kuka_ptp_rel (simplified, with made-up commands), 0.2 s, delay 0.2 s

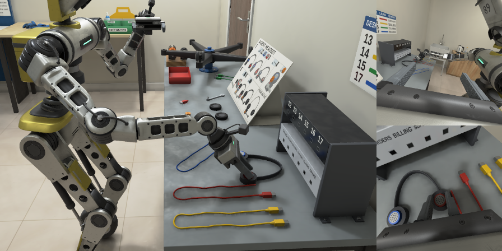R joints 54 29 -47 57 -143 51 21, 697 -286 33, 67 0 -74, 0 -100 0, 29. L joints 3 38 45 128 -48 89 -30, 285 248 342, 25 -97 -7, -97 -25 1, 110. Torso joints 386. Base. Camera 594 -1138 616, -9 89 -46, 99 11 1

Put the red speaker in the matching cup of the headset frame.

R: GRIP(44.2)
L: GRIP(68.2)
